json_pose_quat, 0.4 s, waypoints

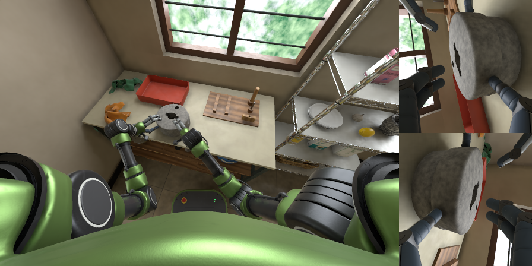R 524 124 117, 79 49 -36, 23 31 92, 70, tips 0 -47 146, 12 40 146, -12 40 146. L 545 256 121, 63 -69 -37, -14 36 -92, 69, tips 0 46 146, 12 -40 146, -12 -40 146. Base. Camera 95 2 795, 49 0 -87, 0 -100 0
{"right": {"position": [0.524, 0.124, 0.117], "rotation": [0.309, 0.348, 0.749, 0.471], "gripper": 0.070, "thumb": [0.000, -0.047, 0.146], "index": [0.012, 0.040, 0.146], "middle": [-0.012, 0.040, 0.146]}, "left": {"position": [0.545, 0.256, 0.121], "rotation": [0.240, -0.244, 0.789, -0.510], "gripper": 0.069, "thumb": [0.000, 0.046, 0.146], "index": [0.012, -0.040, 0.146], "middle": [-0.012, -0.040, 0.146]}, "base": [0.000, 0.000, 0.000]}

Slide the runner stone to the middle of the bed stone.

{"right": {"position": [0.531, 0.127, 0.119], "rotation": [0.314, 0.344, 0.742, 0.482], "gripper": 0.051, "thumb": [0.000, -0.031, 0.146], "middle": [-0.012, 0.040, 0.147]}, "left": {"position": [0.548, 0.251, 0.121], "rotation": [0.240, -0.236, 0.784, -0.522], "gripper": 0.051, "thumb": [0.000, 0.033, 0.146], "index": [0.012, -0.041, 0.146]}, "base": [0.000, 0.001, 0.001]}
